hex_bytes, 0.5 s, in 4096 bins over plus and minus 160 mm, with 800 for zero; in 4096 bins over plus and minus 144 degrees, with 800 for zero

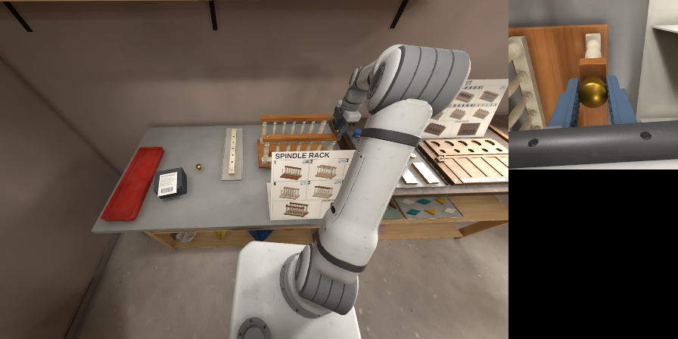R 368 486 593, 0 100 0, 9 0 -100, 26. Base. Camera 706, 0 79 62, 100 0 0

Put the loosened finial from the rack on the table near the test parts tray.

7FE8097FD8068004ADFF1800800800
